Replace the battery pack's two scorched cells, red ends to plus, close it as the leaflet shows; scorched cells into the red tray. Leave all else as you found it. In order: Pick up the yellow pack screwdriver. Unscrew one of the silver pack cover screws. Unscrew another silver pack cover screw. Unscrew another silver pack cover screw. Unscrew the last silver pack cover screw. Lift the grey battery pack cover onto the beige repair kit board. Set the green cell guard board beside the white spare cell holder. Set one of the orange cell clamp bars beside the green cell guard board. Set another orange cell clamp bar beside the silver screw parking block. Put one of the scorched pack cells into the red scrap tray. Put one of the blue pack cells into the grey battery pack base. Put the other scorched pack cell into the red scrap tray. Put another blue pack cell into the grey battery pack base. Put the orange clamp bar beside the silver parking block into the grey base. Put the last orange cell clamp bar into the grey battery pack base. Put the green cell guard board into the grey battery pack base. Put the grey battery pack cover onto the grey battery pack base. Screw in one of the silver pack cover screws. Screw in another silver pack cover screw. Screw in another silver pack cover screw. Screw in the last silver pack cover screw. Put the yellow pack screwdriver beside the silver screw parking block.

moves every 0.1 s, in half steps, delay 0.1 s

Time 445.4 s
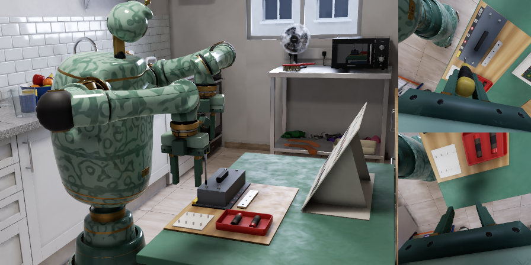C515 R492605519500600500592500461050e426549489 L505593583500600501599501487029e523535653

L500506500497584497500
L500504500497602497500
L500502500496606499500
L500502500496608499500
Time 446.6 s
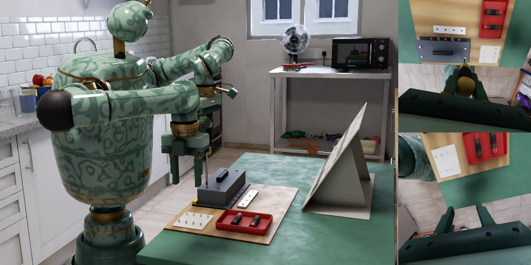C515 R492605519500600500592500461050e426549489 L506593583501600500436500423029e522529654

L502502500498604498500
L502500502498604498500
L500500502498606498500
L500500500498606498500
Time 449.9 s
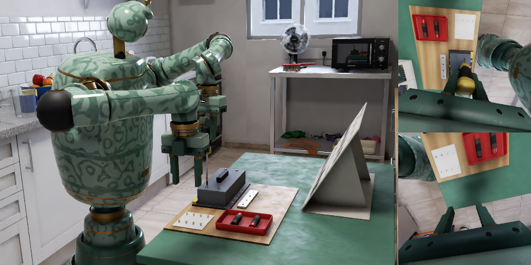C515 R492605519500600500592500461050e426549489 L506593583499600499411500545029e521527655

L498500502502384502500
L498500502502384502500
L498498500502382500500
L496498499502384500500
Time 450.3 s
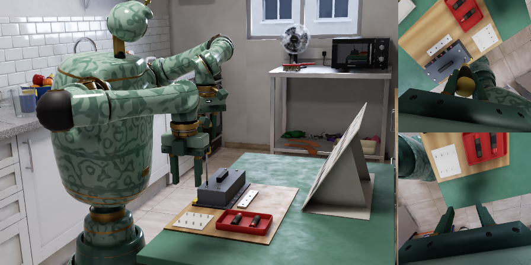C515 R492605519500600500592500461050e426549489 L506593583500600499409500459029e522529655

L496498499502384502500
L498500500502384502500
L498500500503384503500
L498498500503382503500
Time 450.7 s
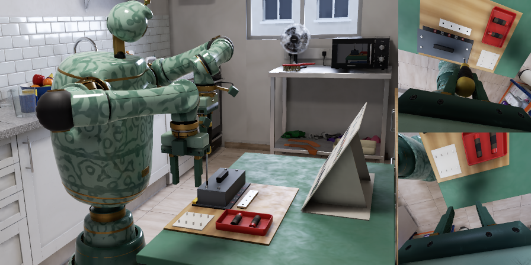C515 R492605519500600500592500461050e426549489 L506593583501600500474500403029e522530654

L500498500502382500500
L500500500502392500500
L498500500502434500500
L500498500500476500500
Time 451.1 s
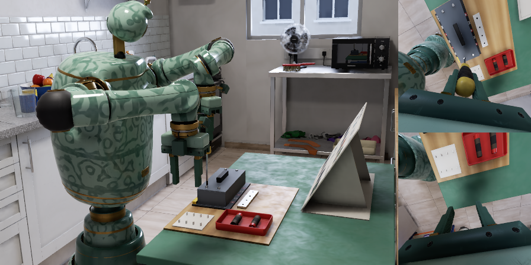C515 R492605519500600500592500461050e426549489 L505593583501600501557500418029e522532653

hold
hold
hold
L498504500
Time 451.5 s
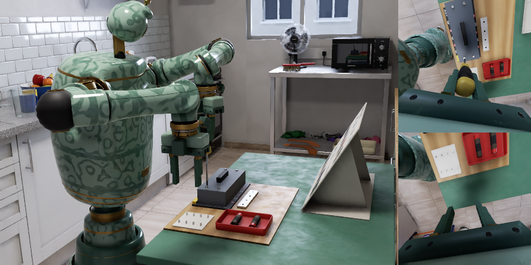C515 R492605519500600500592500461050e426549489 L506593583501600501566500425029e522532653

L498508502500502500500
L498508502500536500500
L500504502498582500500
L500502502498610498500
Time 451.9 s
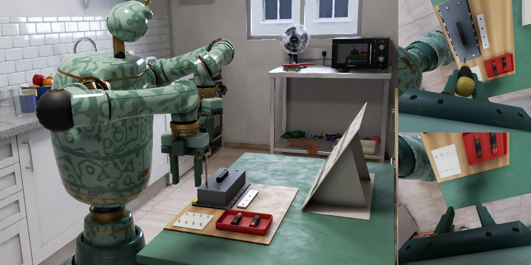C515 R492605519500600500592500461050e426549489 L505594583501600501550500413029e522532653

L500502502498618498500
L500502502498616498500
L499502504498618498500
L501502504498618498500
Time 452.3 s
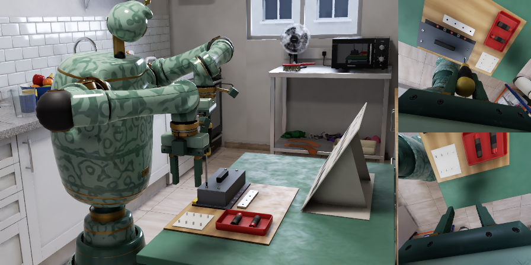C515 R492605519500600500592500461050e426549489 L505594583501600500465500406029e522530654

L502502502498618498500
L502502502498618498500
L502502502498618498500
L502502502498618498500
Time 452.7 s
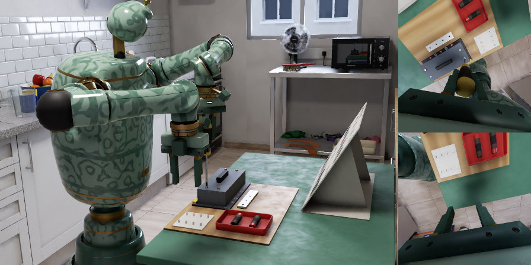C515 R492605519500600500592500461050e426549489 L506594583500600499405500468029e521529655

L502502500498618498500
L500502500498618498500
L500502500499618496500
L500502500498618498500
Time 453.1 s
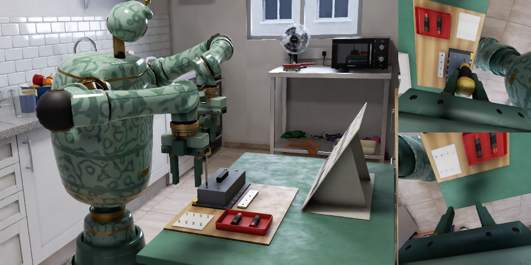C515 R492605519500600500592500461050e426549489 L506594583499600499416500554029e521528655

L500502500498618498500
L500502500498618498500
L500502498498618498500
L498502498498618498500
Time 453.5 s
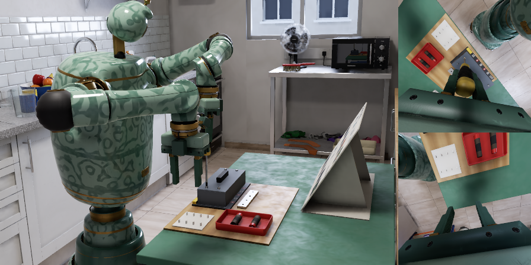C515 R492605519500600500592500461050e426549489 L506594583498600500489500599029e521527654

L498502500498618498500
L498502500497618497500
L498502500497618497500
L498498500498584498500
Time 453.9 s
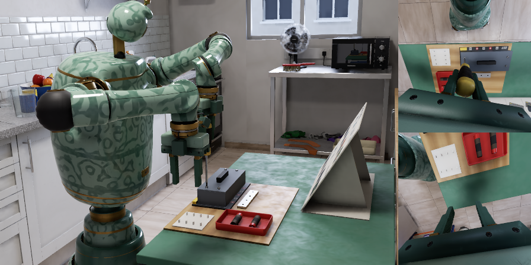C515 R492605519500600500592500461050e426549489 L506594583499600501570500571029e520527653

L498494500500536498500
L500490500500500500500
L500492502500450500500
L500496502502406500500
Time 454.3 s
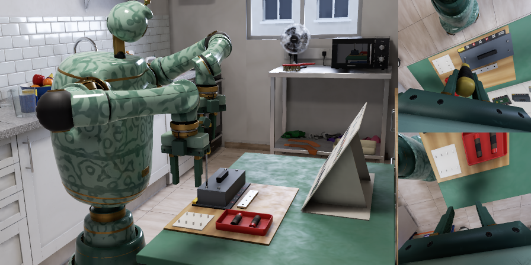C515 R492605519500600500592500461050e426549489 L506593583499600501582500557029e519526653

L500498502502388502500
L500498502502384502500
L500498502502384502500
L500498502502384502500
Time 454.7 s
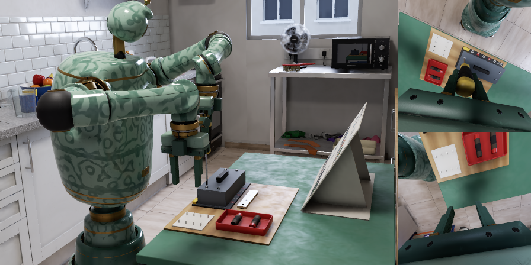C515 R492605519500600500592500461050e426549489 L506593583499600500512500599029e520526654

L500500502502384502500
L500500502502384502500
L498498502502384502500
L498498502502384500500
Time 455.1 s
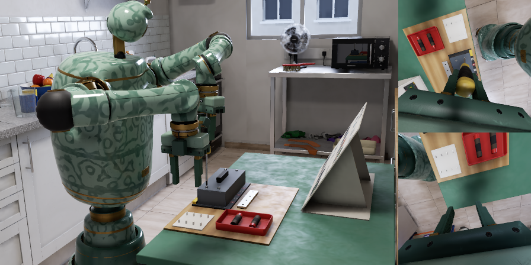C515 R492605519500600500592500461050e426549489 L506593583499600499430500572029e520526655

L498498502502384500500
L498498502502384502500
L498498502502382502500
L498500502503384503500e503512495
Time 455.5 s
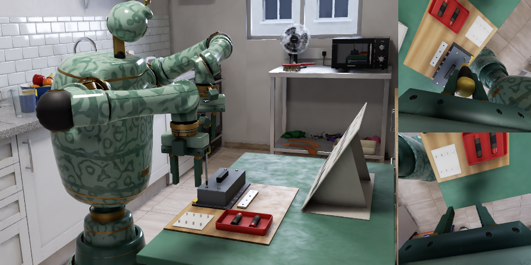C515 R492605519500600500592500461050e426549489 L506593583500600499400500491029e521527655

L498500500503384503500
L498500500502384500500
L498498500502382500500
L496498499502384502500
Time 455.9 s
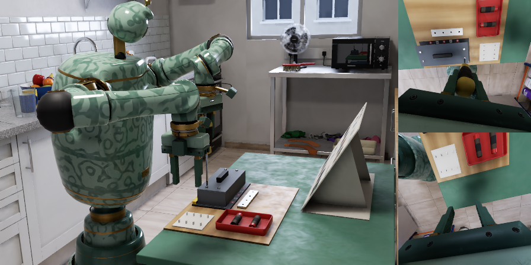C515 R492605519500600500592500461050e426549489 L506593583501600499444500417029e521528654

L498498500502384502500
L500500500503382503500
L498500500503384503500
L498498498502392500500
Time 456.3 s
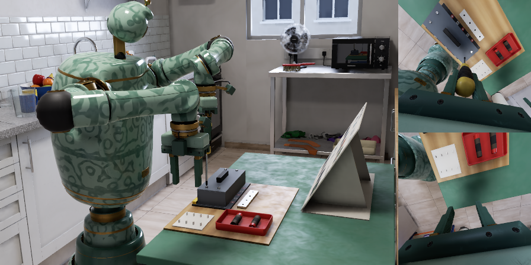C515 R492605519500600500592500461050e426549489 L505593583500600501530500405029e521530654

L500498500502432500500
hold
hold
L498498500500500500500
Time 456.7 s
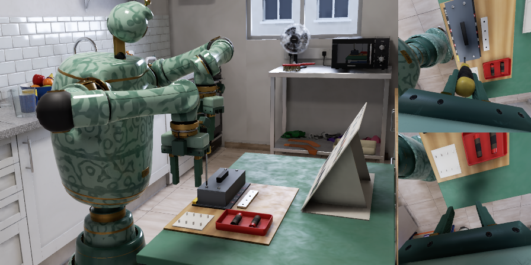C515 R492605519500600500592500461050e426549489 L505593583500600501565501424029e521530653

hold
L500500500
L500504502
L500508502
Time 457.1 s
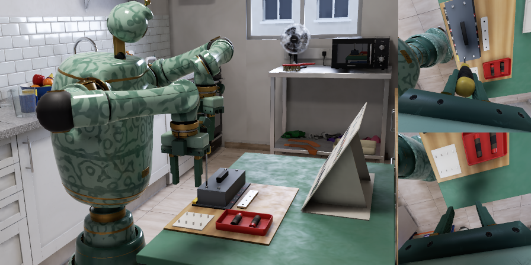C515 R492605519500600500592500461050e426549489 L506593582500600501566501424029e521530653

L500508500498518500500
L500504502498564498500
L500502502498600498500
L500502502498614498500
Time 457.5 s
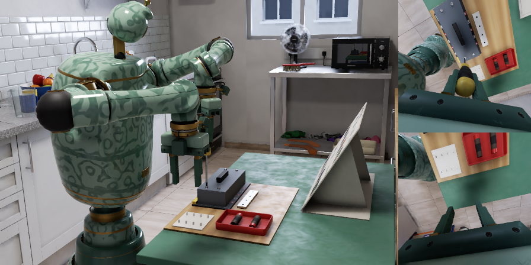C515 R492605519500600500592500461050e426549489 L505594583501600501538500408029e522531653

L500502502498618498500
L500502502497618497500
L502502502496618499500
L502502502498618500500
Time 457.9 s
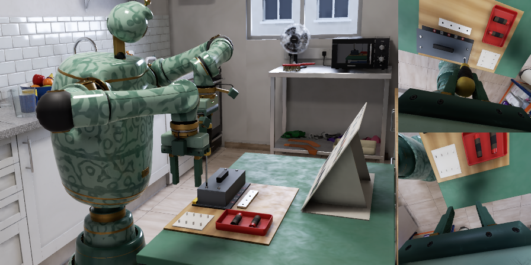C515 R492605519500600500592500461050e426549489 L505594583501600500453500412029e521529654

L500502502498618498500
L500502502497618497500
L502502502497618497500
L502502500498618498500
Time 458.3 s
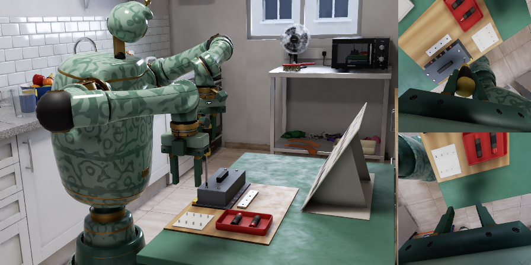C515 R492605519500600500592500461050e426549489 L506594583500600499402500481029e521528655

L502502500498618498500
L500502500498618498500
L500502500498618498500
L500502498498618498500
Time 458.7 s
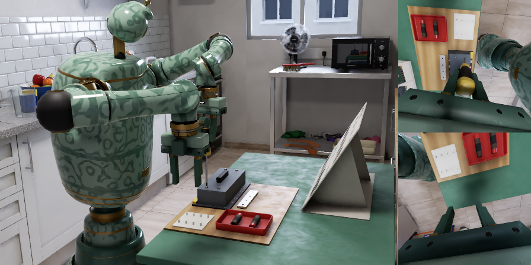C515 R492605519500600500592500461050e426549489 L506594583499600499423500564029e521528655

L500502498498618498500
L500502500497618497500
L500502500497618497500
L500502498498618498500
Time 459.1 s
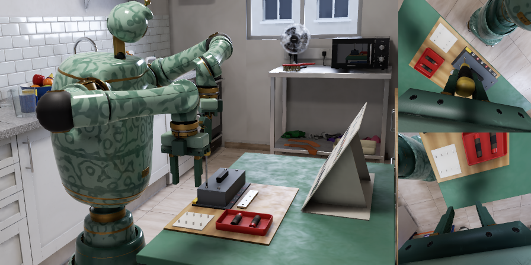C515 R492605519500600500592500461050e426549489 L506594583499600500502500600029e520527654

L498502498498618498500
L498502500497618497500
L498500500497600497500
L500496500498554500500
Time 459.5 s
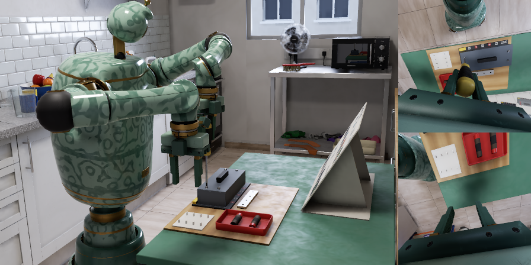C515 R492605519500600500592500461050e426549489 L506594583499600501578500563029e520526653

L500490500
L500490500500470500500
L500494502502422500500
L500498502502392500500
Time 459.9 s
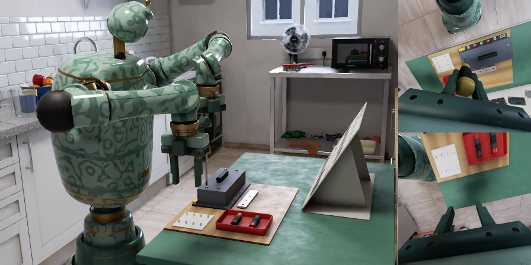C515 R492605519500600500592500461050e426549489 L506593583499600501576500565029e519526653

L500498502502386500500
L500498502502384502500
L500498502502384502500
L500500502502384502500
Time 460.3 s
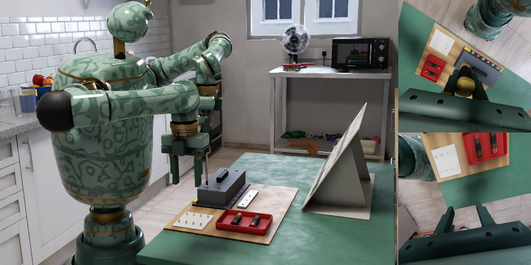C515 R492605519500600500592500461050e426549489 L506593583499600500498500600029e520526654

L500500502502384502500
L498498502502384502500
L498498502502384502500
L498498502502384502500
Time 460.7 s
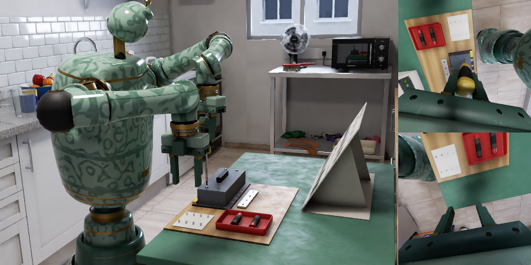C515 R492605519500600500592500461050e426549489 L506593583499600499422500562029e520526655

L498500502502382502500
L498500502504382501500
L498498502504384501500
L498498500502384502500
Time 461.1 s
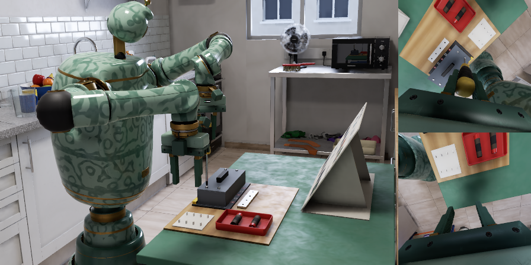C515 R492605519500600500592500461050e426549489 L506593583500600499403500478029e520527655

L498498500502384502500
L498500500503384503500
L496500499504384501500e503510497
L498498500502382500500
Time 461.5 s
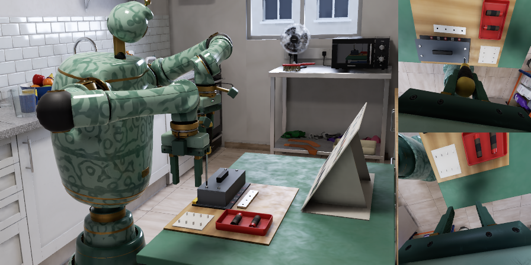C515 R492605519500600500592500461050e426549489 L506593583500600500456500410029e520527654

L498498500502382500500
L500500500502384502500
L500500500502384502500
L500498500502414502500
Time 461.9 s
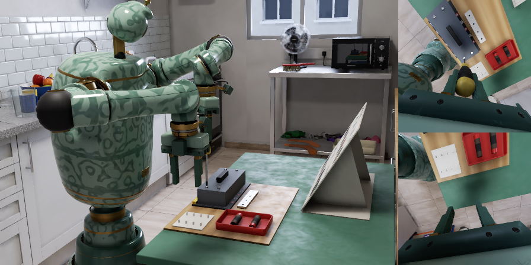C515 R492605519500600500592500461050e426549489 L505593583501600500542500409029e521529653

L498498500502462500500
hold
L500498500500500500500
hold
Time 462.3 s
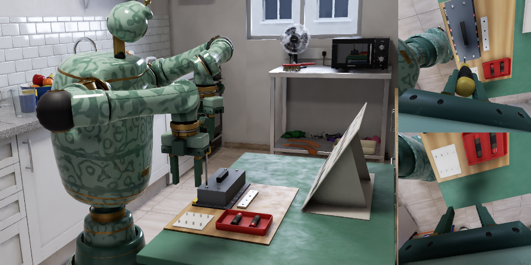C515 R492605519500600500592500461050e426549489 L505593582501600501565500424029e521530653

L500502502
L498506502
L500508502500504500500
L500506502498544500500
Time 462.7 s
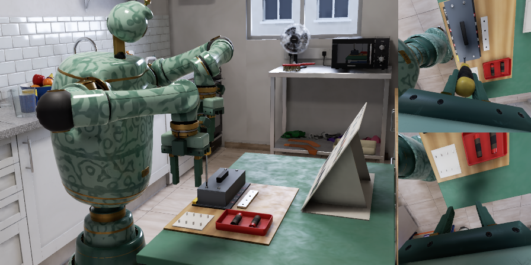C515 R492605519500600500592500461050e426549489 L505594583500600501565500424029e521530653

L500504502498590498500
L500502502497612497500
L500502502497616497500
L500502502498618498500
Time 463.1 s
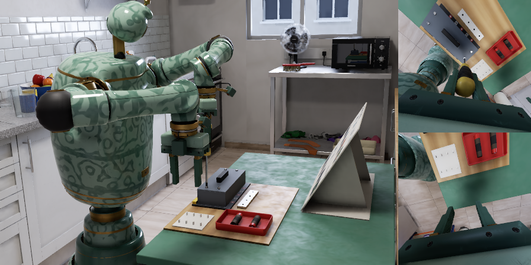C515 R492605519500600500592500461050e426549489 L506594583501600500504500400029e521529654

L500502502497618497500
L500502502497618497500
L502502502498618498500
L502502500498618498500
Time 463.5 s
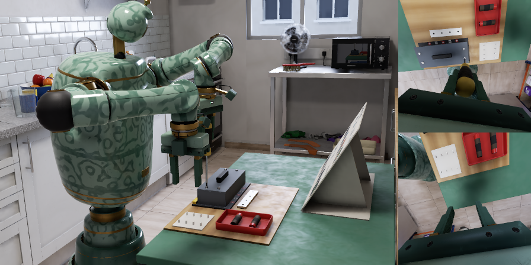C515 R492605519500600500592500461050e426549489 L506594583500600499425500434029e521528654

L502502502498618498500
L502502502497618497500
L502502500497618497500
L500502500498618498500
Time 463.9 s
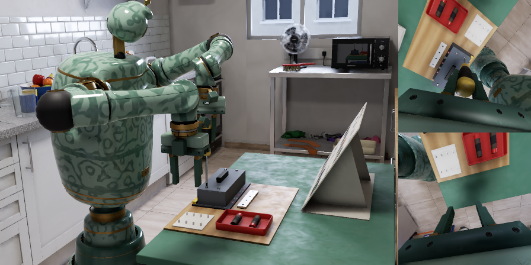C515 R492605519500600500592500461050e426549489 L506594583499600498401499517029e521528655

L500502498498618498500
L500502500498618498500
L500502500497618497500
L500502500497618497500
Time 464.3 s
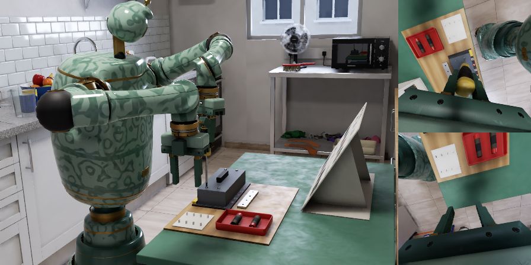C515 R492605519500600500592500461050e426549489 L506594583498600500451500587029e521527654

L500502498498618498500
L500502498498618498500
L498502500497618497500
L498502500497618497500
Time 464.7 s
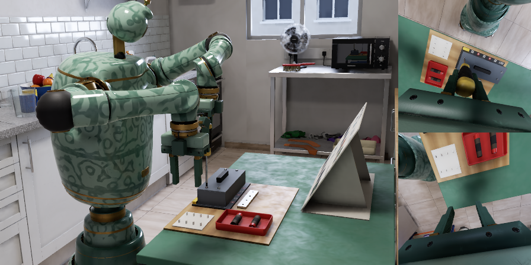C515 R492605519500600500592500461050e426549489 L506594583498600501537500593029e520527653

L498502500497612497500
L498498500498572498500
L500492500500528498500
L500488500500492500500
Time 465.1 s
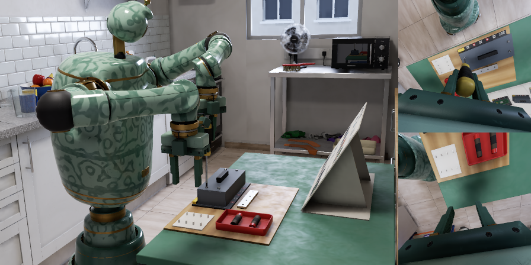C515 R492605519500600500592500461050e426549489 L506594583499600501586500551029e520526653

L500492502500442500500
L500498502502400500500
L500498502502386502500
L500498502502384502500
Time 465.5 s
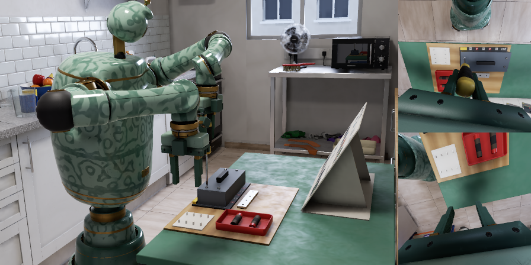C515 R492605519500600500592500461050e426549489 L506593583499600501549500587029e519525653

L500498502502384502500
L500500502502384502500
L500500502502384502500
L500498502503384503500
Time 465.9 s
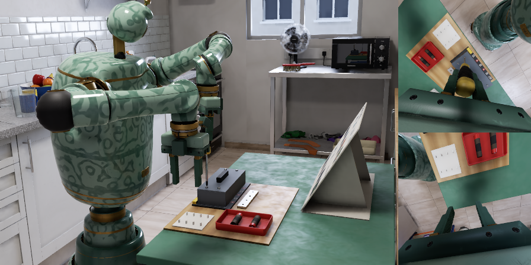C515 R492605519500600500592500461050e426549489 L506593583499600499464500593029e520526654

L498498502503384503500
L498500502502384500500
L498500502502384500500
L498498502502384502500
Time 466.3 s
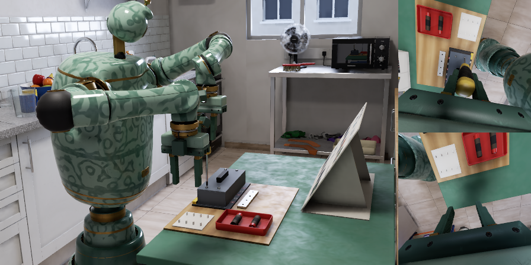C515 R492605519500600500592500461050e426549489 L506593583499600499405500531029e520526655

L498498502502384502500
L498498500502384500500
L496498499503382503500
L496498499503382503500
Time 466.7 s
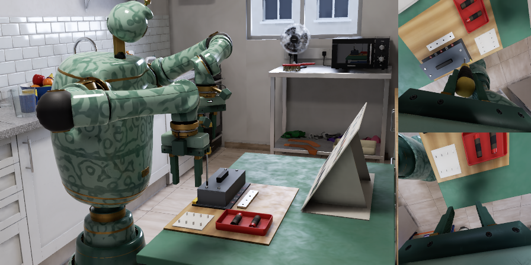C515 R492605519500600500592500461050e426549489 L506593583501600499416500445029e520526655

L498500500502384500500
L498498500502384500500
L498498500502384502500
L500498500503384503500
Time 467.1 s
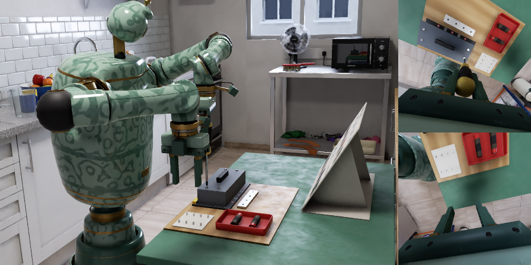C515 R492605519500600500592500461050e426549489 L505593583501600500490500401029e520527654

L500500500503382503500
L500500500502398500500
L498498500500442500500
hold
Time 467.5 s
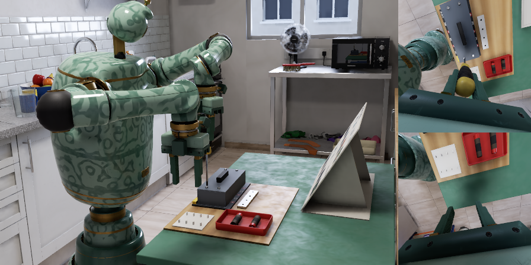C515 R492605519500600500592500461050e426549489 L506593583501600501563500422029e520528653

hold
L500500502
L500502502
L500506502500498500500
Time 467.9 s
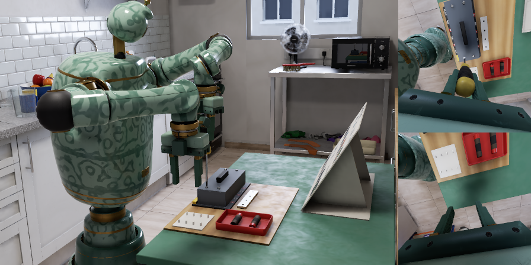C515 R492605519500600500592500461050e426549489 L506593583501600500565500424029e520528653

L500510502500504500500
L500506502500544500500
L500502502498590498500
L500502502498612498500
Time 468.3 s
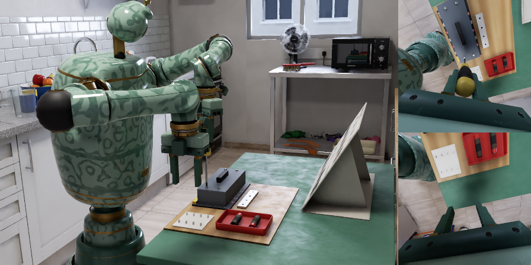C515 R492605519500600500592500461050e426549489 L506594583500600501547500412029e521528653

L500502502498618498500
L500502502497618497500
L500502502497618497500
L502502502498620498500
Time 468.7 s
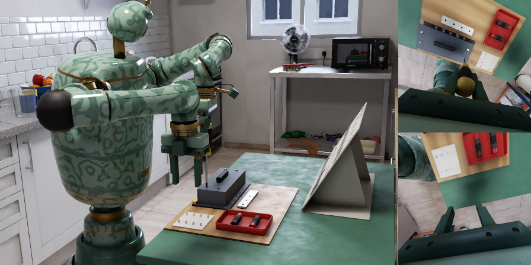C515 R492605519500600500592500461050e426549489 L506594583501600499461500408029e520527654

L502502502498618498500
L502502502498618498500
L502502502497618497500
L502502502498618498500
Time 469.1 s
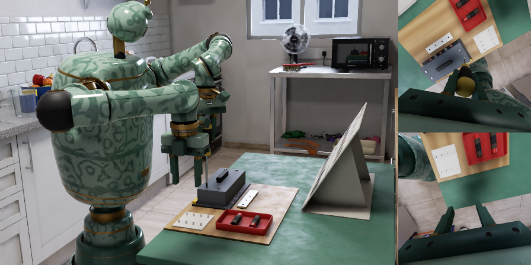C515 R492605519500600500592500461050e426549489 L506594583500600499404499473029e521527655

L502502500498618498500
L500502500498618498500
L500502500498618498500
L500502500498618498500
